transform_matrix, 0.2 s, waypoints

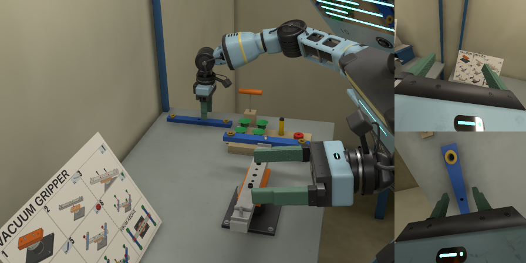R 519 -617 49, 2 0 -100, 31 95 1, 56. L 472 370 437, 98 -15 -8, -16 -98 -9, 110. Base. Camera 563 934 825, 0 -88 -48, -100 3 -5
right matrix: -0.949 0.314 0.024 0.519 0.314 0.949 0.000 -0.617 -0.022 0.007 -1.000 0.049; gripper: 0.056
left matrix: 0.061 -0.162 0.985 0.472 -0.105 -0.982 -0.155 0.370 0.993 -0.094 -0.076 0.437; gripper: 0.110
base: 0.000 0.000 0.000

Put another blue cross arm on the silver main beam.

right matrix: -0.946 0.322 0.015 0.509 0.322 0.947 0.000 -0.615 -0.014 0.004 -1.000 0.028
